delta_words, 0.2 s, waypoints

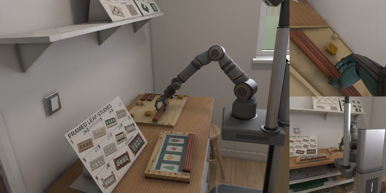R 63 671 1470, 0 100 0, -94 0 33, 28, tips 13 18 104, 19 59 105, 3 59 105. Base. Camera 702, -3 36 93, 100 7 0

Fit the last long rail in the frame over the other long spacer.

R up 20 tipaway 0 close 15t502527492i499483495m500489497 B500500500
